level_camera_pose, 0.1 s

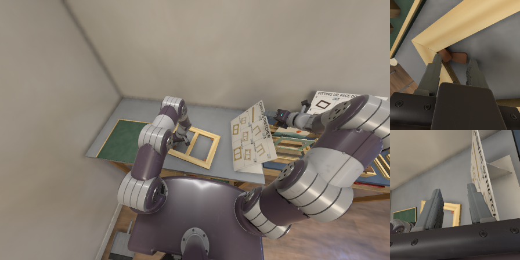R 400 534 456, -28 62 74, 86 50 -9, 40. L -147 849 436, -38 91 -18, 81 42 40, 42. Base. Camera 882, 0 83 56, 100 0 0
R600634364472562574586550491040 L463712359462591482581542540042 B500500500

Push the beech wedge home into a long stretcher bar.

L463714359461590481581543540042
